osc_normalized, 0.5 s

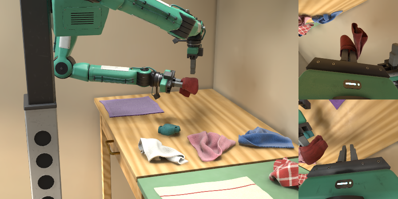R 602 176 349, -1 0 -100, 47 88 -1, 13. L 532 44 322, 87 -47 -11, 47 77 42, 4. Base. Camera -136 -1748 846, 25 92 -30, 97 -26 0

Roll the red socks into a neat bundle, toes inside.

[0.117, -0.169, 0.160, -0.026, 0.008, -0.060, 0.82, 0.099, -0.265, -0.065, 0.069, 0.102, -0.141, 0.95, 0.000, 0.000, 0.000]
